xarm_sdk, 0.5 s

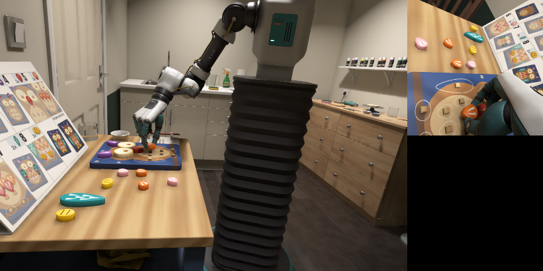R 371 -374 50, 1 0 -100, 94 -34 1, 10, tips 15 30 124, 15 65 125, 6 44 63, -10 42 56, -22 42 51. Base. Camera 1055 -88 305, -95 -16 -28, -20 98 9
arm.set_servo_cartesian([370.8, -373.9, 50.1, 179.6, 0.0, 70.2])
arm.set_gripper_position(89)
arm.move_thumb(15.0, 29.7, 124.2)
arm.move_index(15.3, 65.2, 125.4)
arm.move_middle(6.1, 44.3, 63.1)
arm.move_ring(-9.7, 42.2, 55.7)
arm.move_little(-22.0, 42.1, 50.9)
base.move(0.0, 0.0, 0.0)

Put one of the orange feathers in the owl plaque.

arm.set_servo_cartesian([369.4, -376.5, 37.1, 179.6, 0.0, 71.6])
arm.set_gripper_position(0)
arm.move_thumb(15.8, 37.4, 122.4)
arm.move_index(16.2, 57.6, 123.6)
arm.move_ring(-9.8, 41.7, 56.2)
arm.move_little(-21.5, 41.8, 51.4)
base.move(0.1, 0.1, 0.0)
